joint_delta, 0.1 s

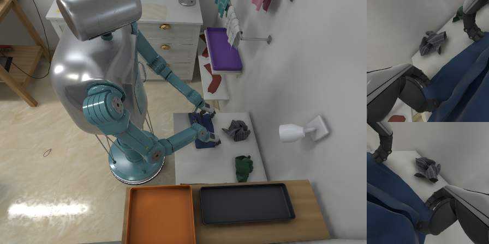R joints 26 10 -41 67 -4 -48 45, 516 -128 15, 0 0 -100, 100 -1 0, 41, tips 14 18 124, 21 74 125, 4 75 125. L joints 31 4 -50 59 -7 -50 55, 516 64 15, 1 0 -100, -100 0 -1, 40, tips 15 -19 124, 21 -75 125, 4 -75 125. Torso joints 366. Base. Camera 239 -595 1079, 10 50 -86, 99 -7 8

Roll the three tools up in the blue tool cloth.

R497500500498496504503492t501505500i500496500m500496500 L499499499496500502500496t500499500i500501500m500501500 B500500500
